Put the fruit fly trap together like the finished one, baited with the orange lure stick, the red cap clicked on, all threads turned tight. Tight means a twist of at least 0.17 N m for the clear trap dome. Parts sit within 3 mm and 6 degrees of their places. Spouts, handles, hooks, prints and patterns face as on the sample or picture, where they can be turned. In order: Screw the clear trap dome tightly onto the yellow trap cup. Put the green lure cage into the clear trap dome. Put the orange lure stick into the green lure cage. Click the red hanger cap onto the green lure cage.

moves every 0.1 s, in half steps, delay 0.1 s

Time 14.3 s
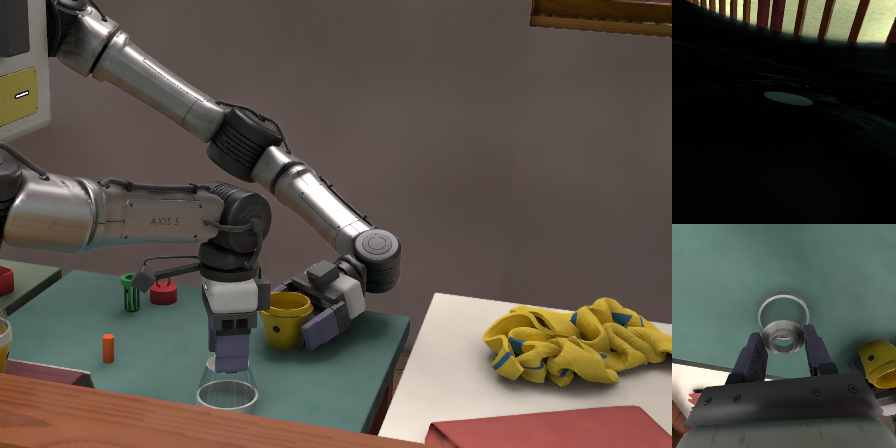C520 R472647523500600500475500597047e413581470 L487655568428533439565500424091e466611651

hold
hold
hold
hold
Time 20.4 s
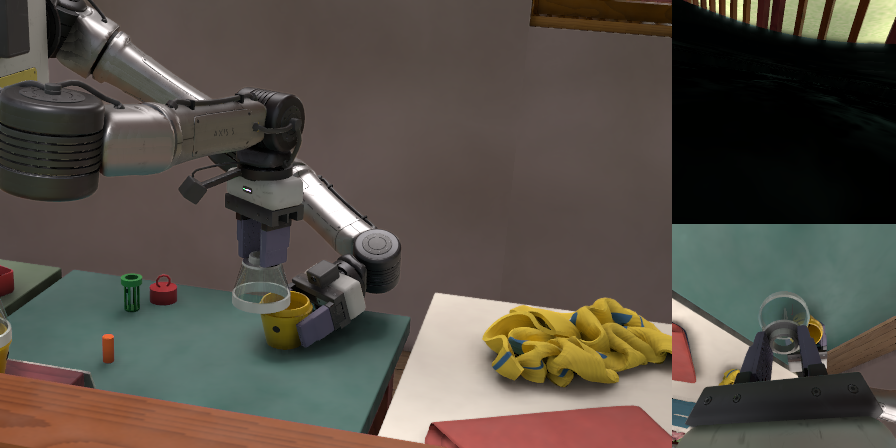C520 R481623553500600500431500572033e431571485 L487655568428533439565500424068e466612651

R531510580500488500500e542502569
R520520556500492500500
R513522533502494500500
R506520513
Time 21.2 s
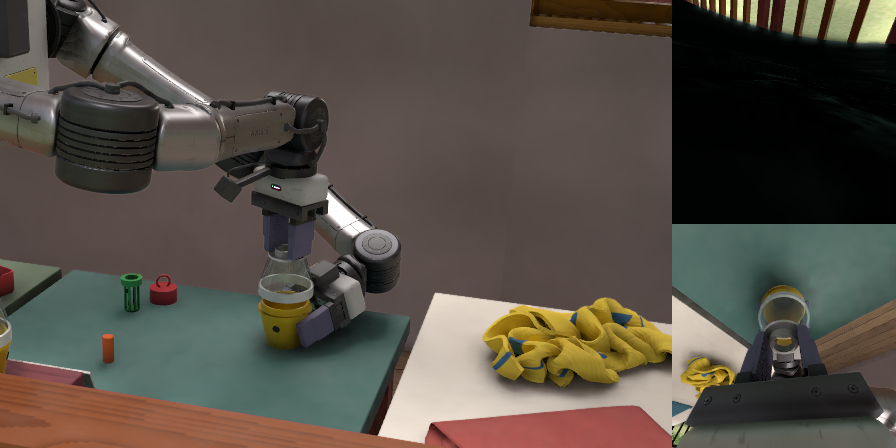C520 R487628569499600500425499566033e441573502 L487655568428533439565500424068e466612651

hold
hold
R500506498
R499512496
R497514496
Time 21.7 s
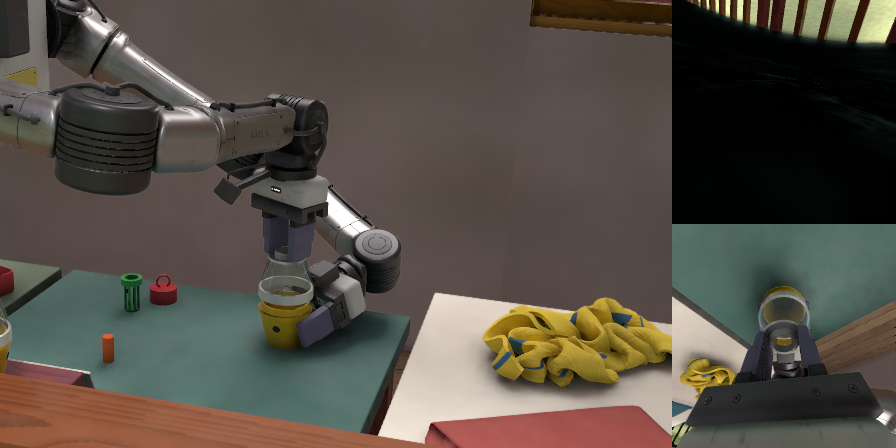C520 R487629569499600500425499566033e441574502 L487655568428533439565500424068e466612651

R500512498
R500512500
R500512500498508498500
R500508500498544498500
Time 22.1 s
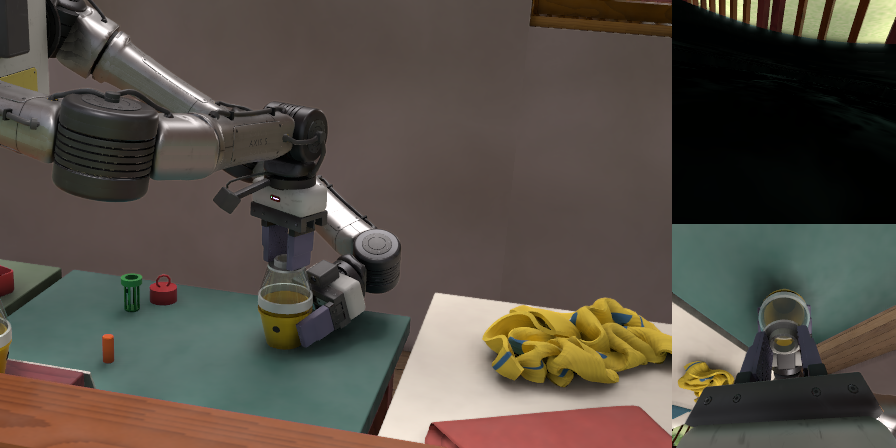C520 R487632569500600500425499566033e441576502 L487655568428533439565500424068e466612651

R500506498500582500500
R500504498500602500500e498508498
R500504498498606500500
R500504498498606500500
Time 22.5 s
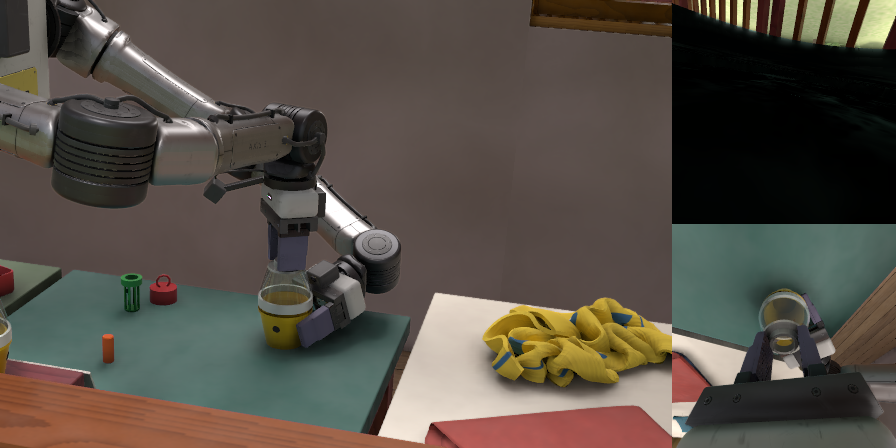C520 R487632569499600501476499597033e441577502 L487655568428533439565499424068e466612651

R500504500498606498500e500506502
R500504500498606498500
R500504500498606500500
R500504498498606502500
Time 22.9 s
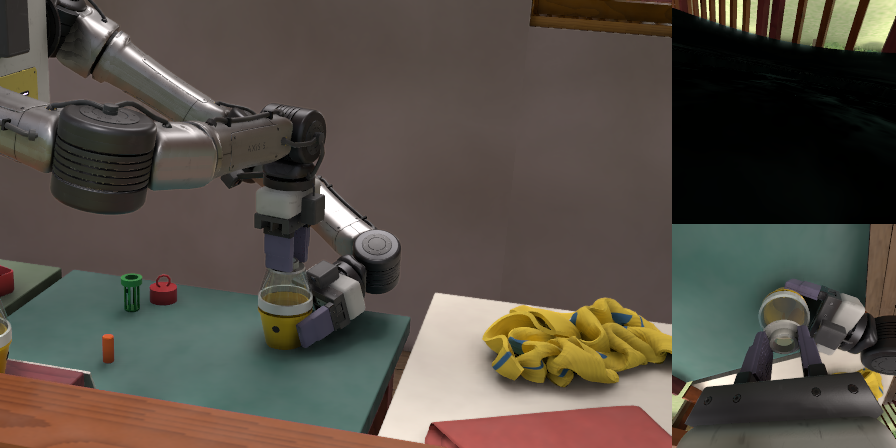C520 R487632569500600500551500586033e440579502 L487655568428533439565499424068e466612651

R500504498498606500500e498510500
R500504500498606500500
R500504500500606500500
R500504500500606500500e498510500
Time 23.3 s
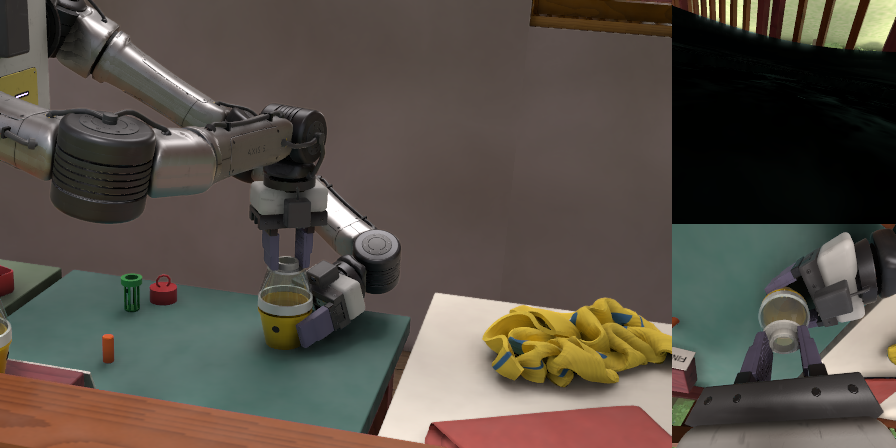C520 R487632569500600500597500525033e440581502 L487655568428533439565500424068e466612651

R500504500500606500500
R500502500500606500500
R500502500500606498500
R500504500500606498500
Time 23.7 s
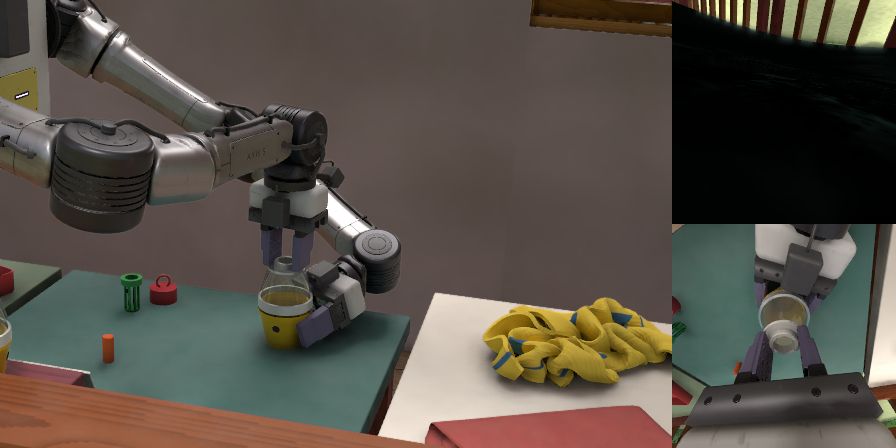C520 R487632569499600500586501449033e440584502 L487655568428533439565499424068e466612651

R500504500498606498500e498512502
R502502500498606500500
R502502498498606498500
R502502498498606498500
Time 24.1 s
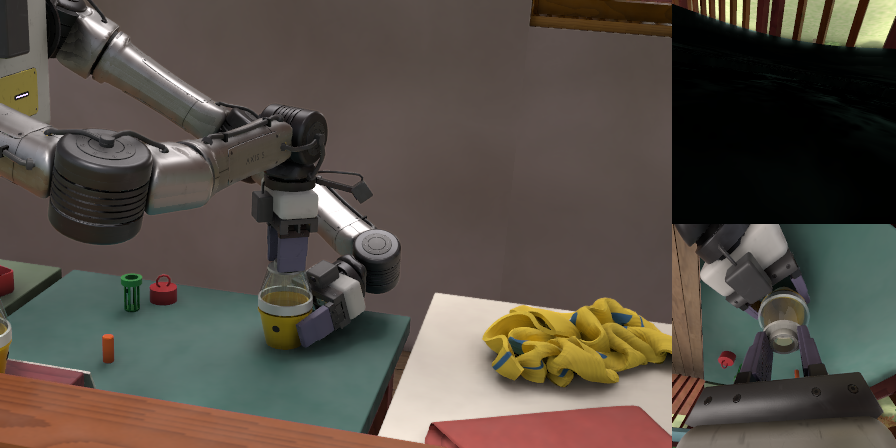C520 R487632569499600500526501403033e439587503 L487655568428533438565499424068e466612651

R500502498498606500500e496514503
R500502498498608500500
R500502498498606498500
R500502498498604500500e497516505
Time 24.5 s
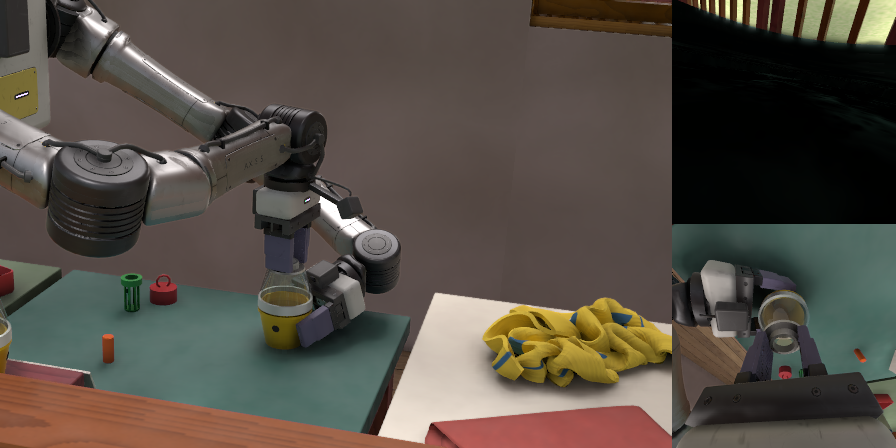C520 R487632569500600500449500414033e438590503 L487655568428533439565500424068e466612651

R500502500500606500500
R500502500500606500500
R500502500500604500500
R500502500500604500500e497516506
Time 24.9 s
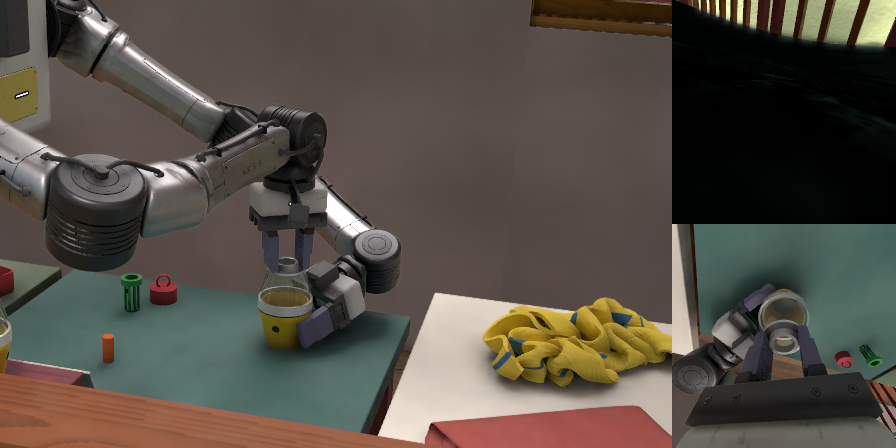C520 R487632569500600500403500475033e437595504 L487655568428533439565500424068e466611651

R500502500500598500510
R500500498498562500500
hold
hold
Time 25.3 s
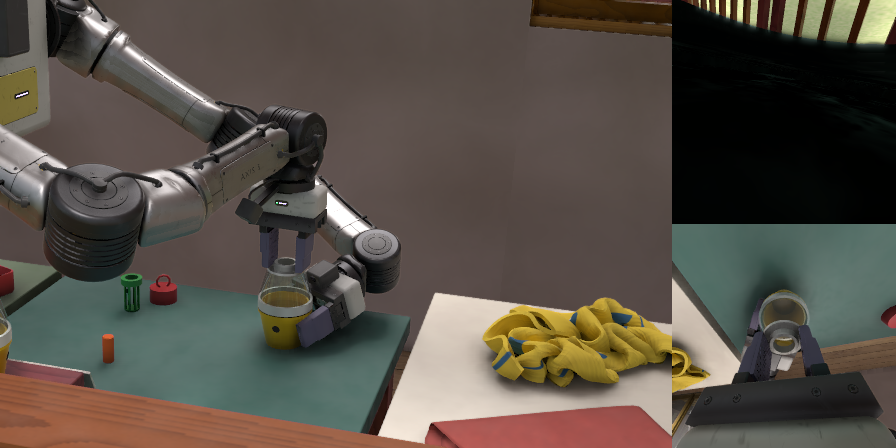C520 R487633568500600500405500531041e436598506 L487655568428533439565500424068e466611651

hold
hold
R500500502502456500500
R500498502502412500500
R502498500500394500500
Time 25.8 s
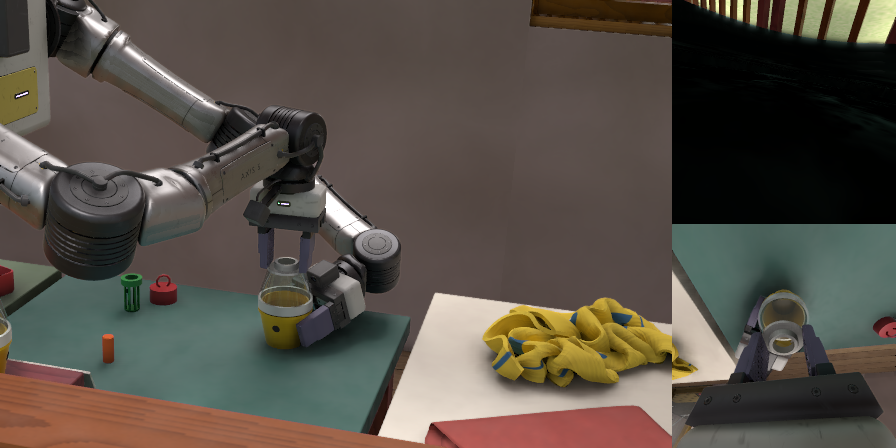C520 R487633569500600500400500509043e436598505 L487655569428533439565500424068e466611651

R502498500500394500500e507472491
R500500500500394500500
R500500500500394500500
R500500500500394500500
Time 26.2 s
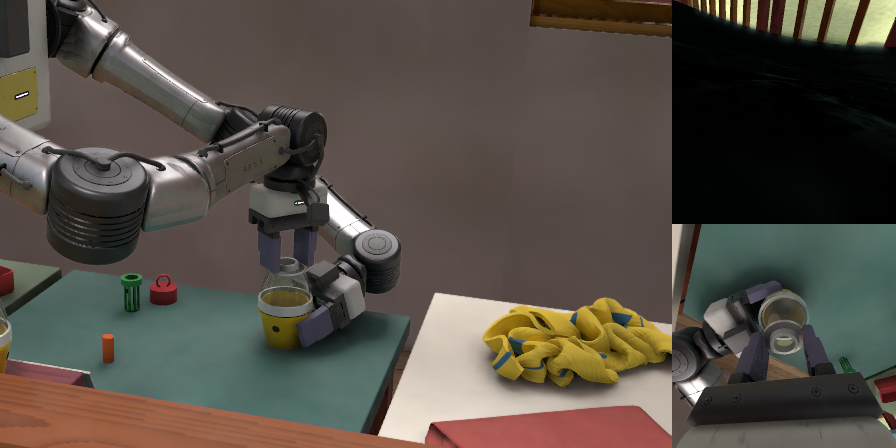C520 R487632569500600500424500435043e438593504 L487655568428533439565500424068e466612651

R500498500500394500500
R500500498500394500500e505476495
R500500498500394500500
R500500500500394500500
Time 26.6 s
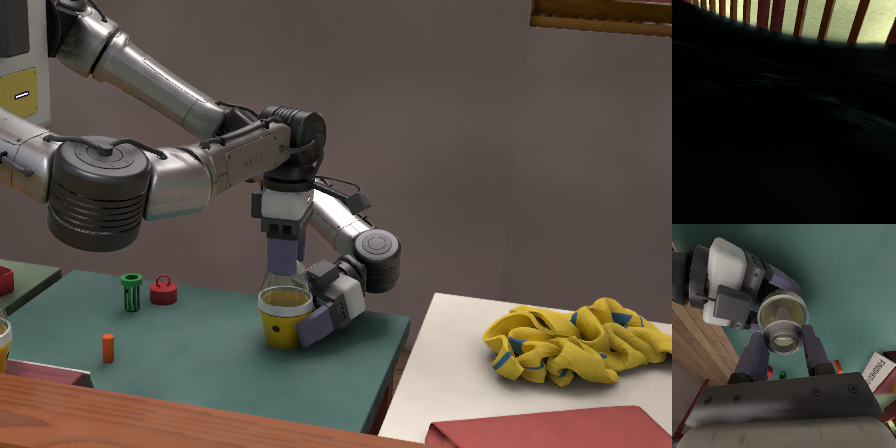C520 R487632569500600500493500400043e439589503 L487655569428533439565500424068e466612651

R500502500500394500500
R500500500500392500500
R500500500500392500500
R500500500500394500500
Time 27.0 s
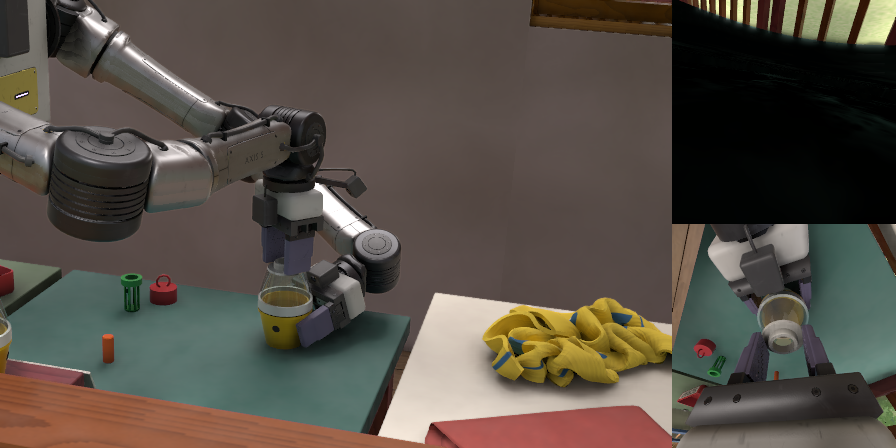C520 R487632569500600500567500425043e439586502 L487655568428533439565500424068e466611651

R500500500500394500500e504480497
R500500500500394500500
R500500500500400500500
R500500500500438500500
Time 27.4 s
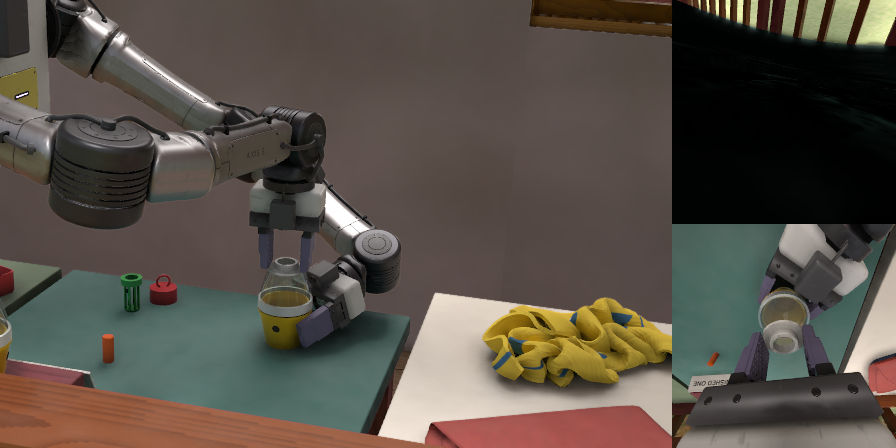C520 R487633569500600500600500494043e440582502 L487655568428533439565500424068e466612651

R500500500500478500500
hold
R500500500500500500487
hold
hold
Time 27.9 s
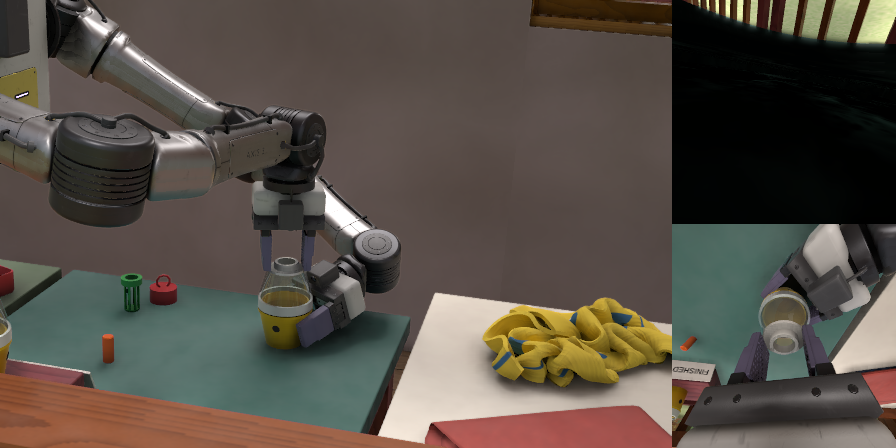C520 R487633569500600500599500513043e440582502 L487655568428533439565500424068e466612651

hold
hold
hold
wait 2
R500500500500542500500
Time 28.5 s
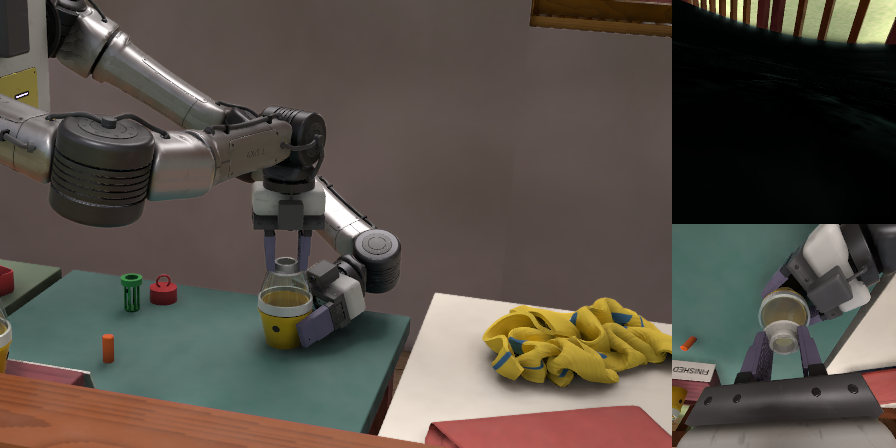C520 R487633569500600500599500513033e440582502 L487655568428533439565500424068e466612651

R500500500500584500500
R500500500500600500500e501508504
R502500500500602500500
R502502500498602500500
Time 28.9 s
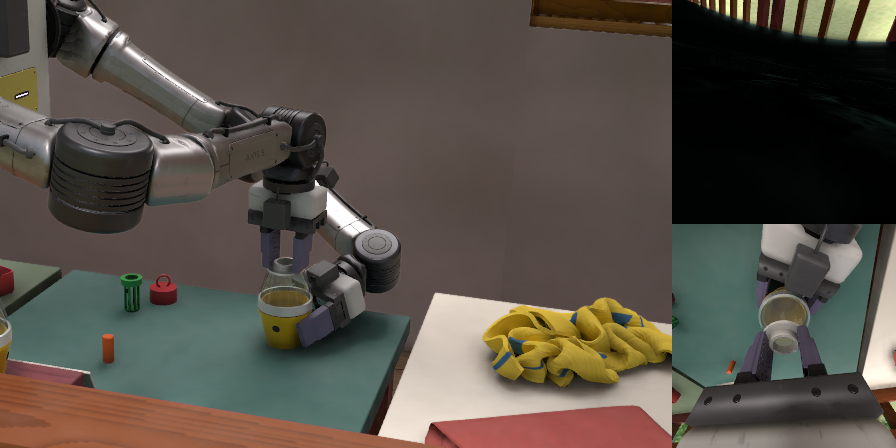C520 R487633569500600500590500456033e439584502 L487655568428533439565499424068e466611651

R502502500498602500500
R500502500500600498500
R500502500500602498500e498510500
R500502498498602498500
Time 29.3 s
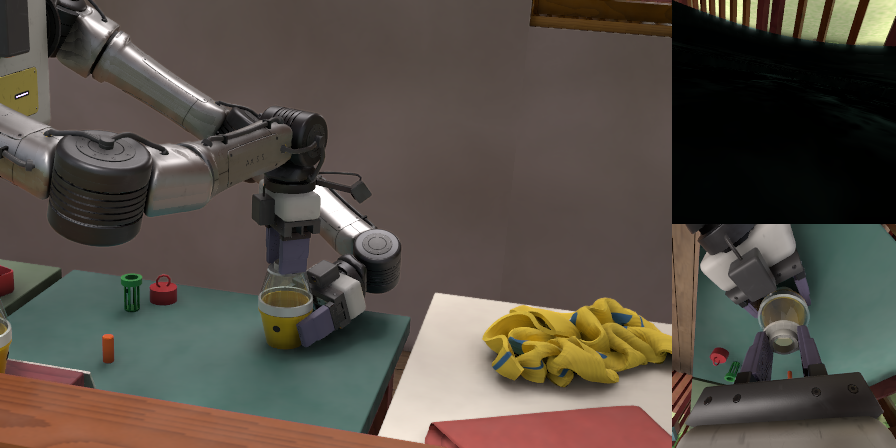C520 R487633569499600501535501406033e439587503 L487655568428533438565499424068e466611651

R502500500498602498500
R502502500498600498500
R500502500498600500500
R500502498500602500500e496514503
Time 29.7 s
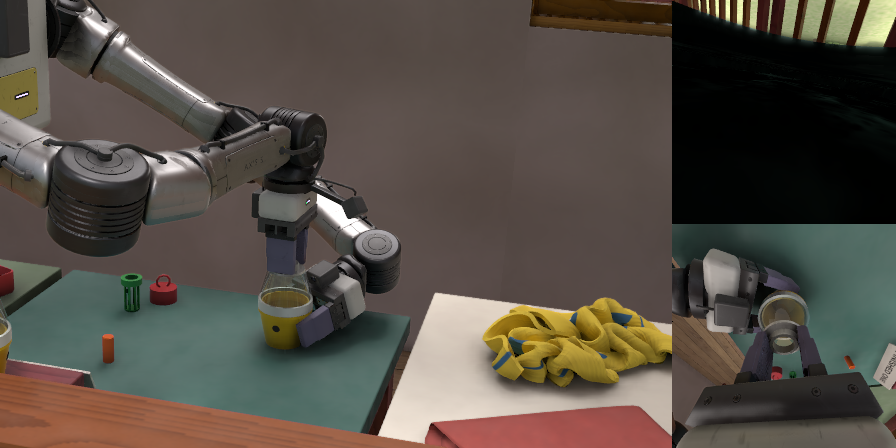C520 R487633569500600500461500408033e438590503 L487655568428533439565500424068e466612651

R500502498500600500500
R500502498498588500500
R500502500498576500500
R500502502500572500500
